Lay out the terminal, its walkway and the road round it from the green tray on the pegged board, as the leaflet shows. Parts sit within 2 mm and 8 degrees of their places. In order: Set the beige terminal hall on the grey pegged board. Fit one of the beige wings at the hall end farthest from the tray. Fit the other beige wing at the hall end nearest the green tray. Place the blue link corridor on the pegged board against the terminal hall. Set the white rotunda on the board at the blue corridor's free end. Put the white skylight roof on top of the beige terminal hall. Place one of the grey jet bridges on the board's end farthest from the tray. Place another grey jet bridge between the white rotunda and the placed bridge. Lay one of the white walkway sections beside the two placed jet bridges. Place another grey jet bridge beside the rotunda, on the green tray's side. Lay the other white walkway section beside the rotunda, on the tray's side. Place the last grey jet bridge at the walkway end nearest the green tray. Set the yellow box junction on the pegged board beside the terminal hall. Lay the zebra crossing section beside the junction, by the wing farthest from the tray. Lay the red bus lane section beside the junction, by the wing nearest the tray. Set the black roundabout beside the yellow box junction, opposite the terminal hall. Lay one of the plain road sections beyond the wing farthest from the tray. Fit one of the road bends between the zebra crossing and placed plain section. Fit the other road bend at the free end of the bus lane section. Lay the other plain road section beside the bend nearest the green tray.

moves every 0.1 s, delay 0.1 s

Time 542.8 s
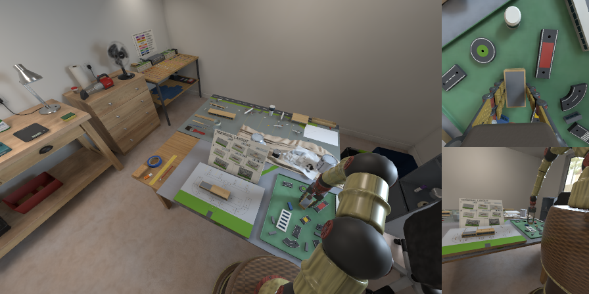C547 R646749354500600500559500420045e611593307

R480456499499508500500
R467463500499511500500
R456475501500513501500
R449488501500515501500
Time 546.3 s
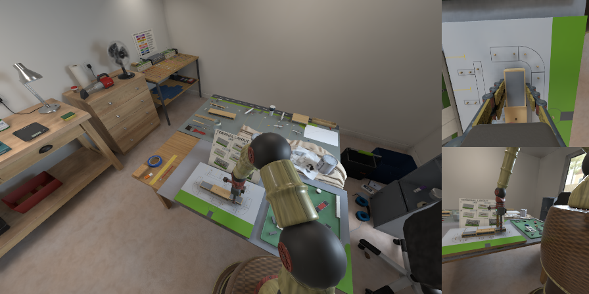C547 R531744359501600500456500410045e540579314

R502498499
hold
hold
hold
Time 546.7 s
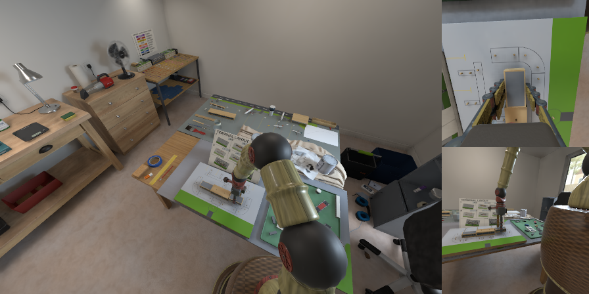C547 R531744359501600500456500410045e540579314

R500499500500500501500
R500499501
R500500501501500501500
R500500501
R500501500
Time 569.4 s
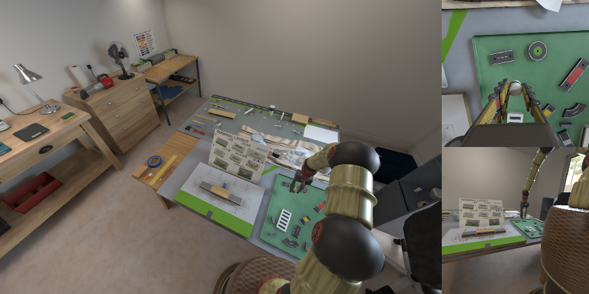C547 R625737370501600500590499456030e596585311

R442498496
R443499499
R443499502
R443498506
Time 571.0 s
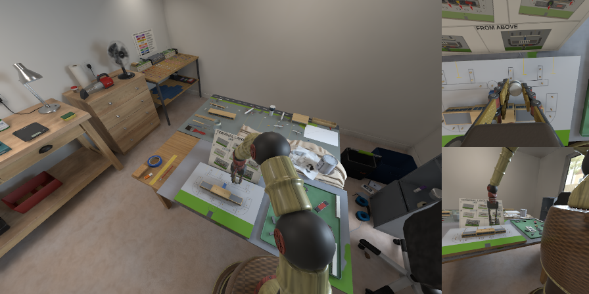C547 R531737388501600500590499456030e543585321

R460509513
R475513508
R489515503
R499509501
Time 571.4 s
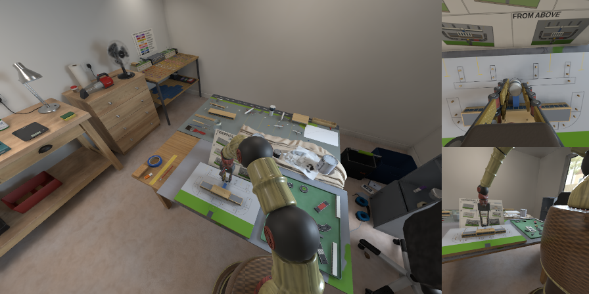C547 R517742393501600499590499456030e534592324

hold
R501497499
hold
hold
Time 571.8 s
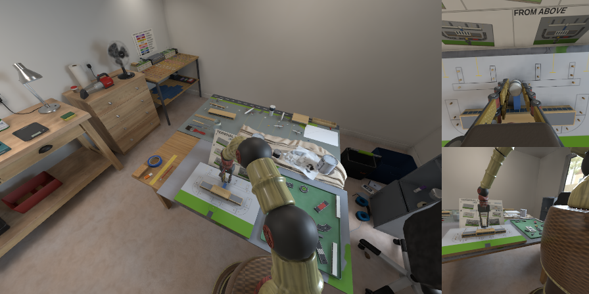C547 R516743393500600500590500456030e533594325

hold
hold
hold
R503498499
hold
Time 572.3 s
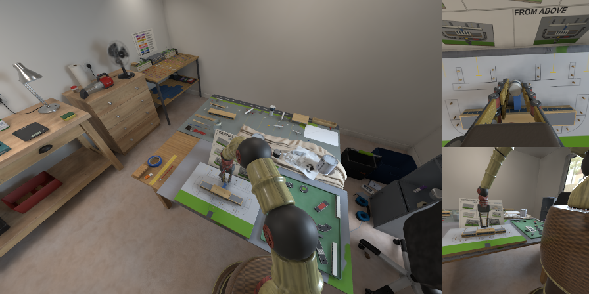C547 R516743393500600500590500456030e533594325

hold
R501498499
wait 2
R501499498
R500499497
R500500497
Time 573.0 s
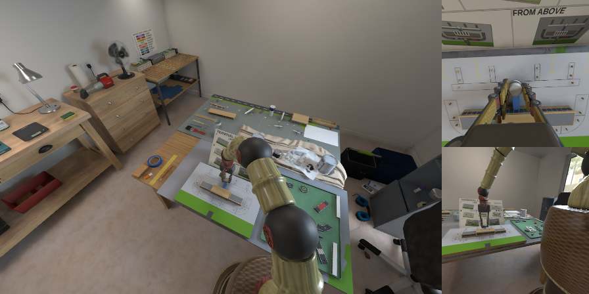C547 R517744393500600500590500456030e534594325

R500500497
R501501498500500501500
R501501499
R501501499
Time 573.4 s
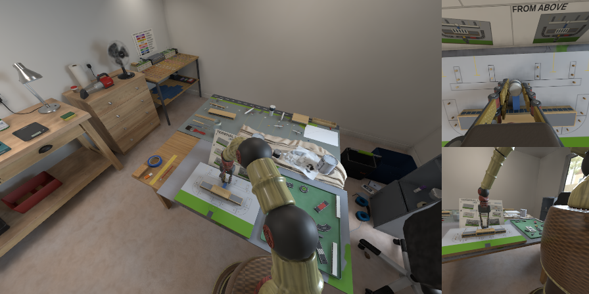C547 R517745393500600500590500456030e534594325

R501502499
R501502498
R501502498
R501502499
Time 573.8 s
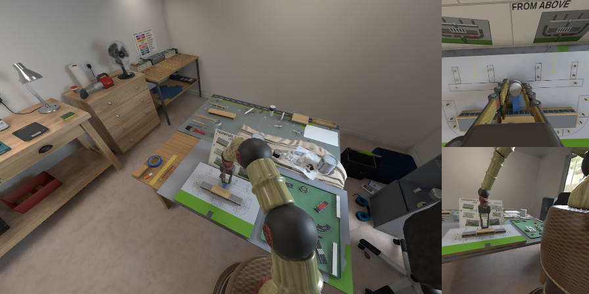C547 R517746392499600500590500456030e534595326

R500502499
hold
R501499499
hold
hold
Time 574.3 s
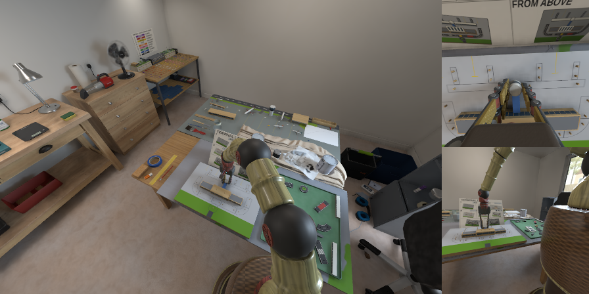C547 R517747393500600500590500456030e533596326

R501499499500500500510
R501499499500500500509
hold
hold
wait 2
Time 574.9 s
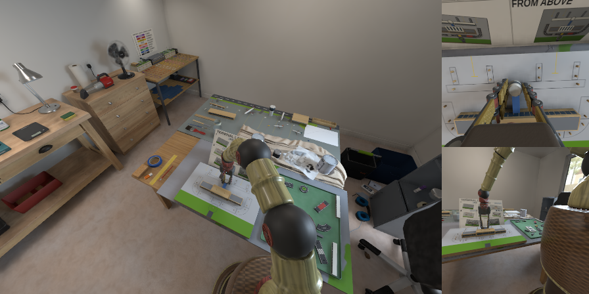C547 R517748392500600500590500456038e533597326

hold
hold
R501485499
R501472498
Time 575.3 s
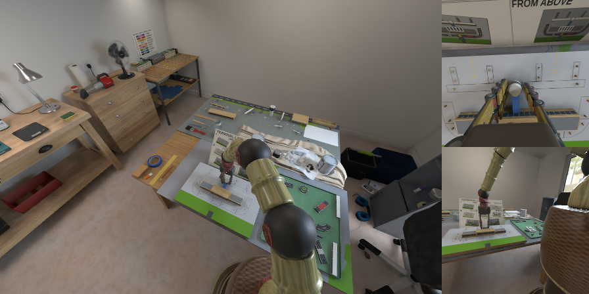C547 R517747392500600500590500456039e533597326

R503466498
R507471494500500500532
R519478486
R531485477500501500500
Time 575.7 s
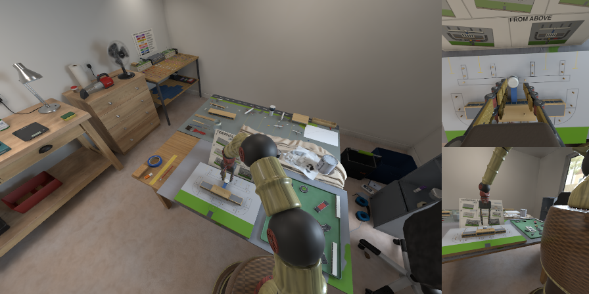C547 R519735391499600500590501456039e535588322

R541492470
R545495467499502500500
R545498466499502499500
R545498467500502499500
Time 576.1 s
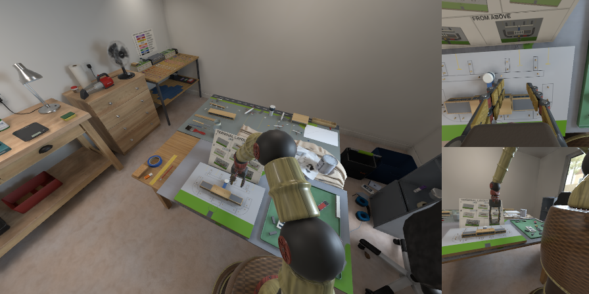C547 R536732379499600500589501454059e544579317

R545499466
R545499466499501500500
R545499467499502499500
R545499467
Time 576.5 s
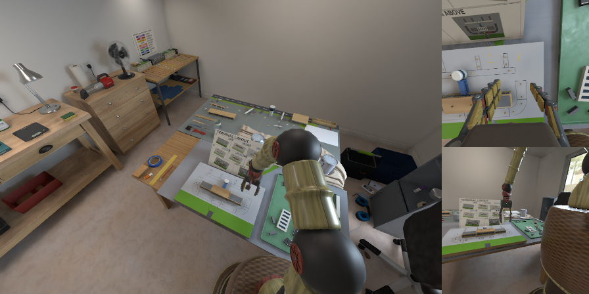C547 R554732365499600500588501452071e554573311

R545498467500502499500
R546498466
R546498466500502499500
R545499467
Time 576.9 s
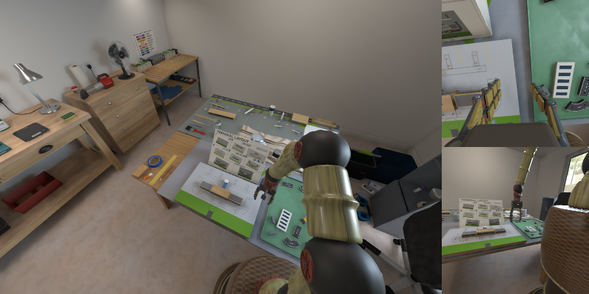C547 R574732351499600501587501450071e565569305

R545499466499502499500
R545500467499502499500
R544506468499502499500
R540514470
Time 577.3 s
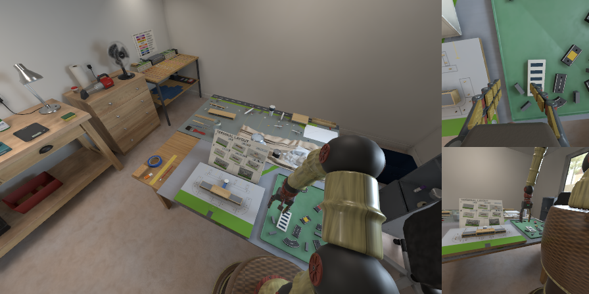C547 R592733337499600501585501448071e577567299

R531523477500501499500
R520528486500501499500
R510526493
R503518498
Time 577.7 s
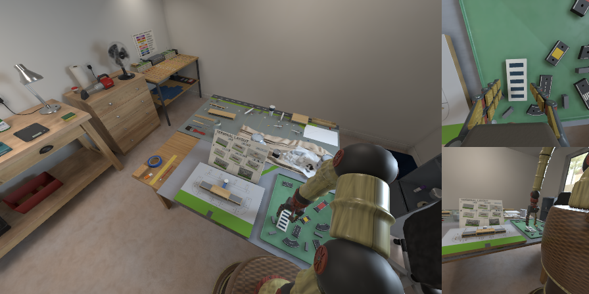C547 R603743329499600500584501446071e588573299

R500508500
hold
hold
hold
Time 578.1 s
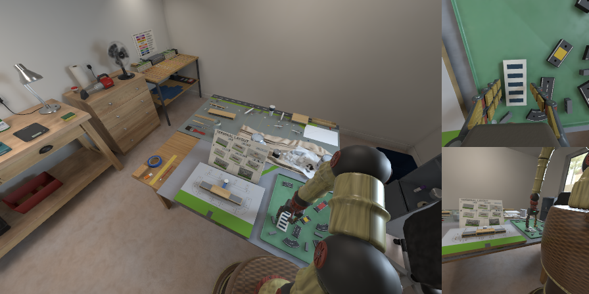C547 R604747329500600500584500447071e590577301

R500499499
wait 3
R499498499
R498498499
hold
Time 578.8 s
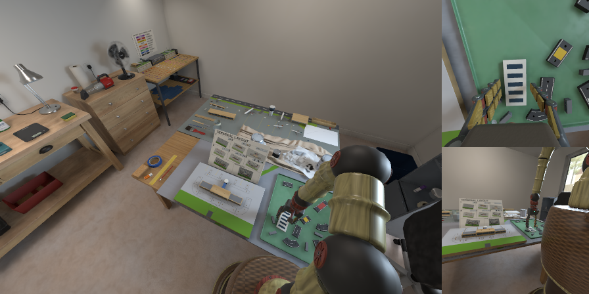C547 R604747329500600500584500447071e590577301

R499499499
hold
hold
R501504500
R502509500
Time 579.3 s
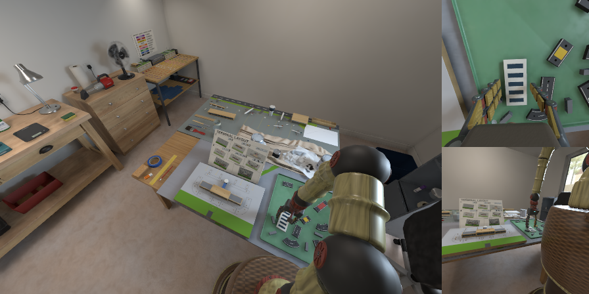C547 R604747329500600500585500447071e590577301

R501510500
R500507500
R499505499
R500504499
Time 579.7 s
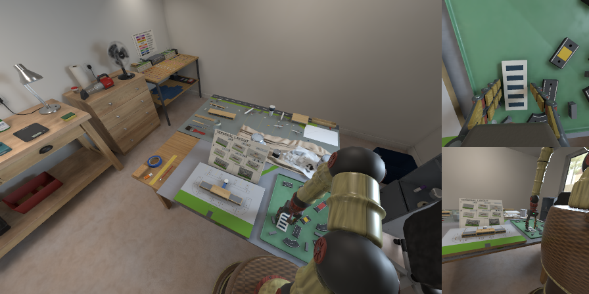C547 R604752329500600500584500446071e591581303

hold
hold
hold
R499499499500501500477
hold
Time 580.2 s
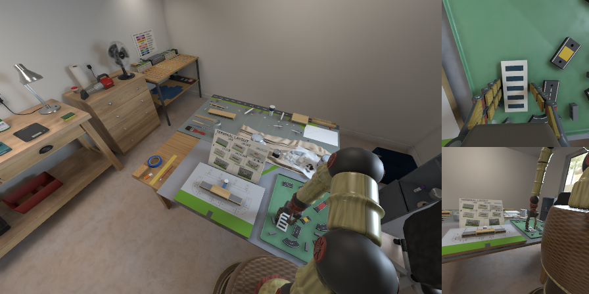C547 R604753329500600500584500446071e592582304

R499499499500500500500
R500498500
hold
hold
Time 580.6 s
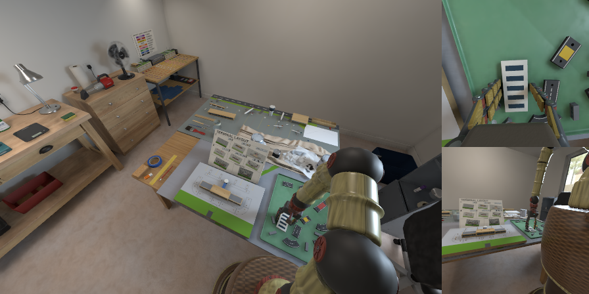C547 R604753329500600500584500446068e592582304

hold
hold
hold
hold
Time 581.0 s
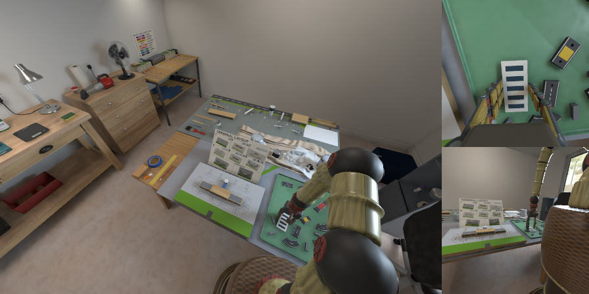C547 R604753329500600500584500446057e592582304

hold
hold
R499485499
R498470500500501500500
R491458503500506500500
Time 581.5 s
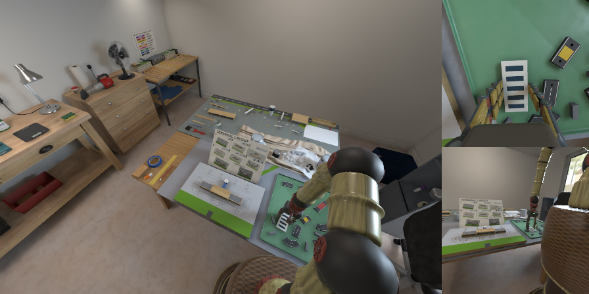C547 R604751329500600500584500446057e591581302

R481457506500512500500
R470466512500516500500
R462478516499518501500
R457490517499518501500
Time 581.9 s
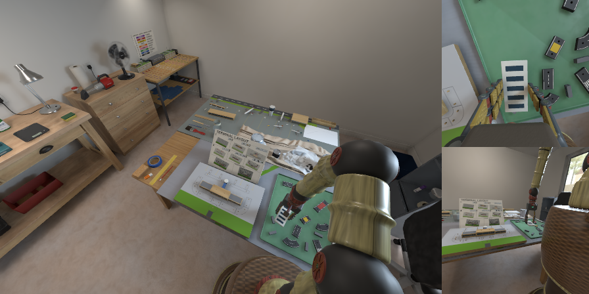C547 R597735333501600501575500434057e582568297

R456495519500519501500
R456498518500519501500
R456498518501519501500
R455499518501519501500
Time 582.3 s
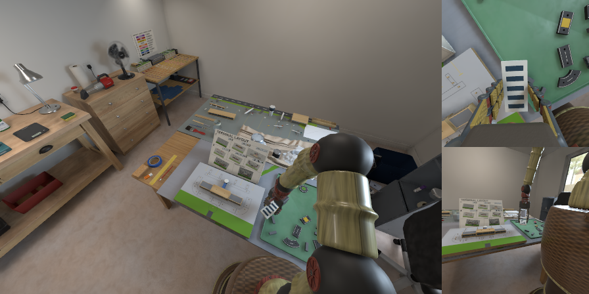C547 R579732340501600499554499416057e570566300

R455499518500519501500
R455500518500519501500
R456500518500519501500
R456499519501519501500
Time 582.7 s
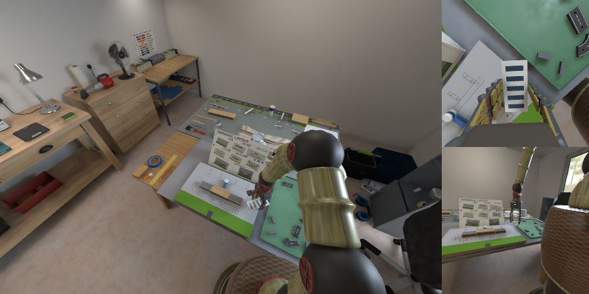C547 R561732348501600499528499404057e558567304

R456498518501519501500
R456498518501519501500
R456499518500519501500
R456499519500519501500
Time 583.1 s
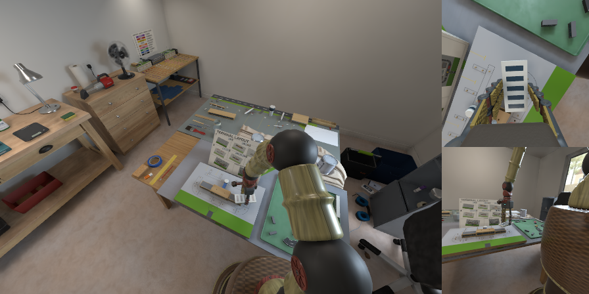C547 R542732356501600500501500400057e547570306

R456499519500519501500
R457499518501519501500
R457499518501519501500
R458501517501515501500
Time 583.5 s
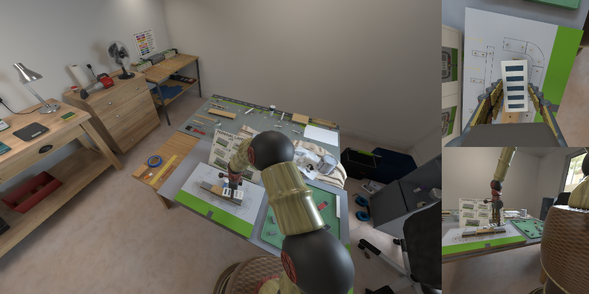C547 R523732364501600499473499404057e537573309

R461504516501511501500
R472507511500506501500
R485509506
R495505502
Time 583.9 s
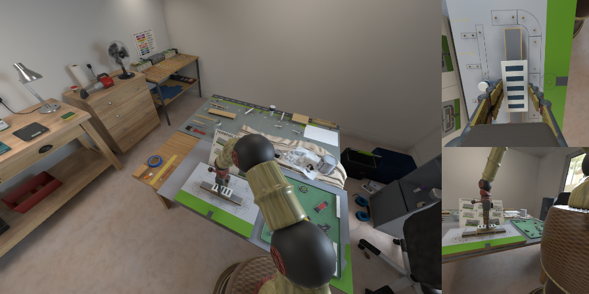C547 R507734370501600499456499410057e528579313

R499500500501500501500
hold
hold
hold
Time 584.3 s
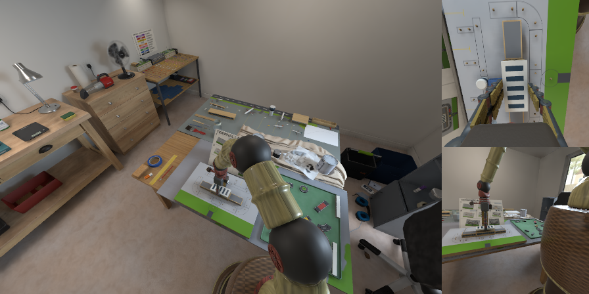C547 R506736371500600500456499410057e527581313

hold
R501498499
hold
R503497498
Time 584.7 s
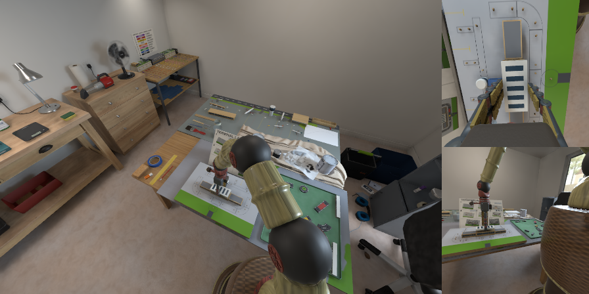C547 R506736371500600500456499410057e527581313

hold
hold
hold
hold
hold
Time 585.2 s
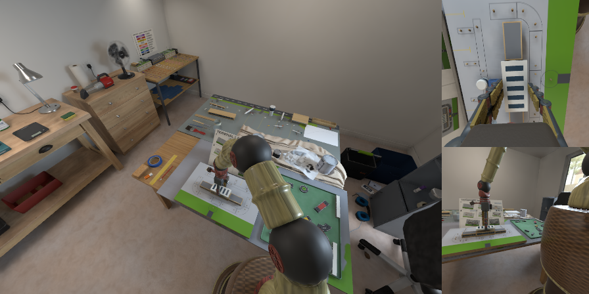C547 R506736371500600500456499410057e528580313

R501499500
R501500500501500500500
hold
R500500499
R500501499
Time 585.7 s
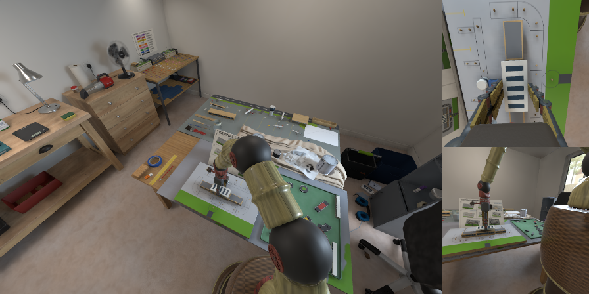C547 R506737371500600500456500410057e527581313

R501502498
R501502498
R501502499
R501502499
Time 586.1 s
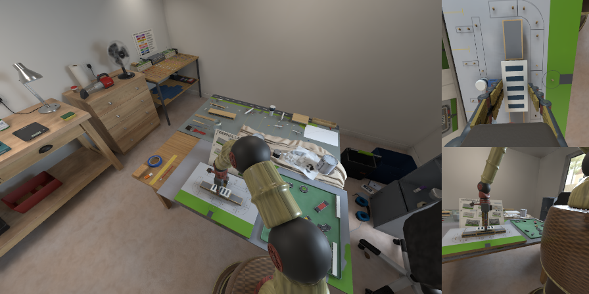C547 R506738371500600500456500410057e527582314

R501502499
R501501499
R500501499
hold
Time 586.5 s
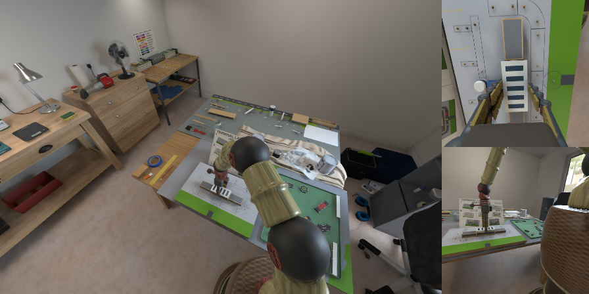C547 R506740371500600500456500410057e527583315

R501499499
R501499499
hold
R501499499500500500510
R501499499500500500509
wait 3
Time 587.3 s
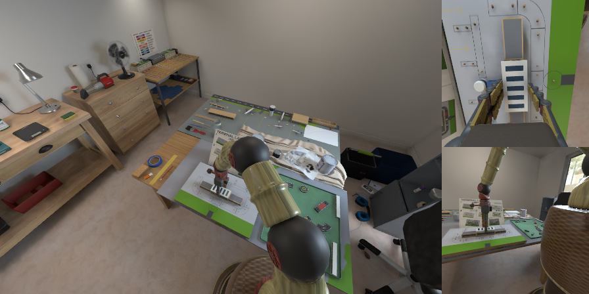C547 R506740372500600500456500410057e527583315

hold
hold
hold
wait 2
R502488498
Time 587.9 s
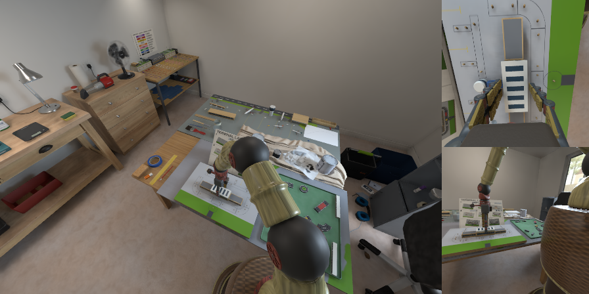C547 R506740371500600500456500410066e527583315

R505478496500500500461
R515476487501498500500
R528483476500495500500
R539490469500492500500
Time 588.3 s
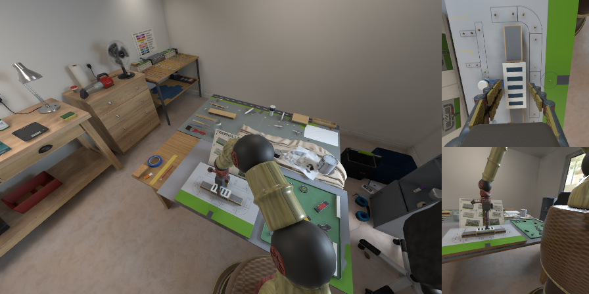C547 R509734369500600501457501410066e529577311

R543494466499490500500
R545498464499489500500
R545499464499489500500
R546499463499489499500
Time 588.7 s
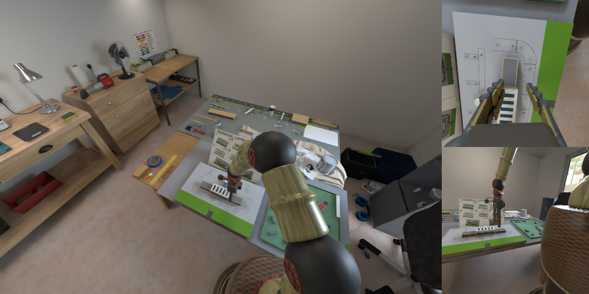C547 R526731356499600501470500405049e539570305

R545498464500489499500
R545499463500488499500
R545499463500488499500
R546499464499489499500
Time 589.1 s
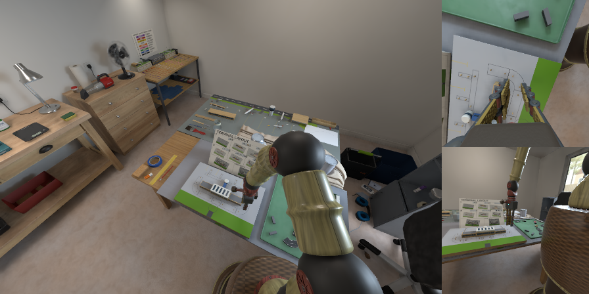C547 R545731341499600501487501401027e550565300

R546499464499489499500
R545499464500488499500
R545500464500488499500
R544505465499489499500
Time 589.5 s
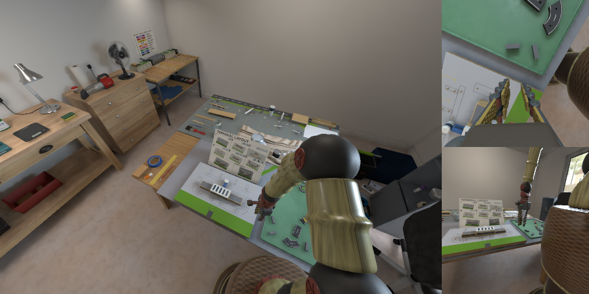C547 R564731326499600501504501400027e561562294

R541513468499489499500e532509503
R531524475499491499500e529519513
R521531484500494499500
R510528491
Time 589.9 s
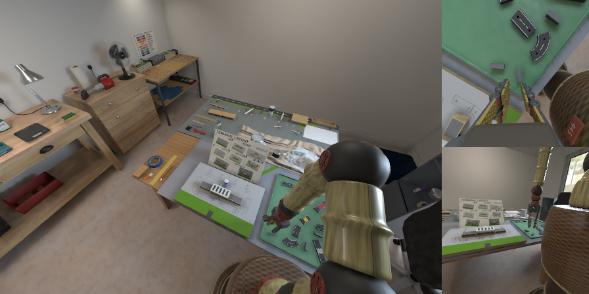C547 R580738314499600500519500402027e574566294

R504518496
R501508498
R500502499
R500500499500500500500
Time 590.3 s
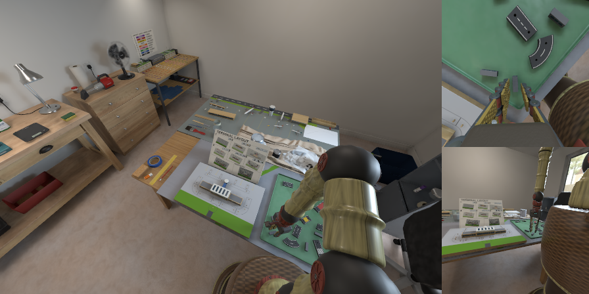C547 R583746311500600500522500402027e578573297

hold
R500499499
hold
R500500499
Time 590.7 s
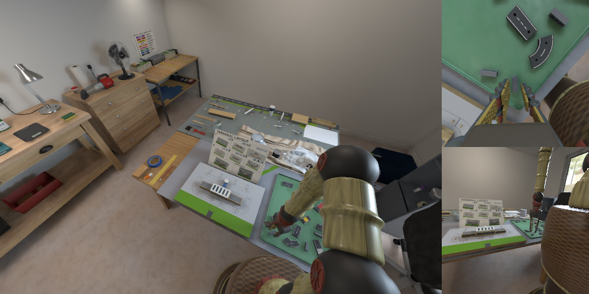C547 R583746311500600500522500402027e578573298

R501505499
R501510500
R500511499
R500508499
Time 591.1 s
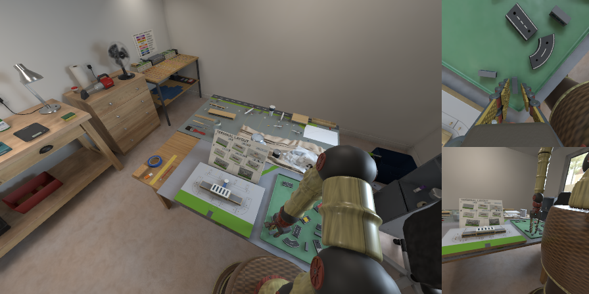C547 R583749311500600500521500402027e579576299

R500506499
R500505499
hold
hold
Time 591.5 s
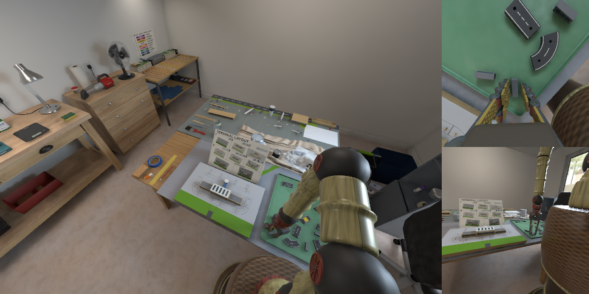C547 R583753311500600500522500402027e580579301

hold
R500499499500500500480
Re490505471
Re490505471
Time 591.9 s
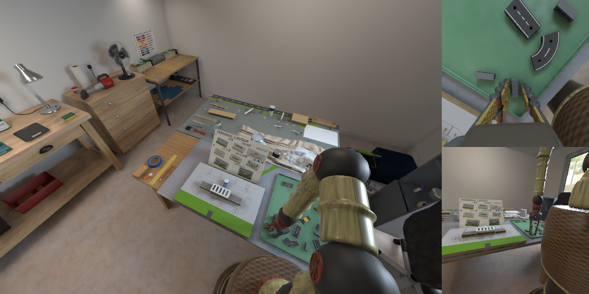C547 R583753311500600500522500402027e580579301

hold
hold
hold
hold
